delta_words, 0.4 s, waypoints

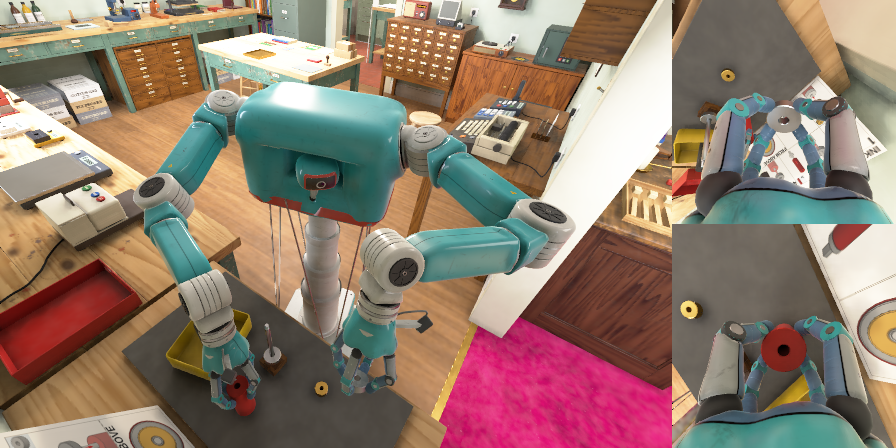R -156 644 230, 22 89 -39, -91 33 24, 37, tips 0 -24 123, 24 0 123, 0 27 123, -27 0 123. L 57 510 205, -15 92 -37, 83 -8 -55, 31, tips 0 23 122, 22 0 123, 0 -22 123, -22 0 123. Base. Camera 1595, 3 67 74, 100 -5 0

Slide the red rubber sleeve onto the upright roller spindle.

R right 1 up 3 cw 1 close 16t500512496i488500495m500483494r517500494 L right 0 close 15t500489495i481496491m501520490r519496491 B500500500
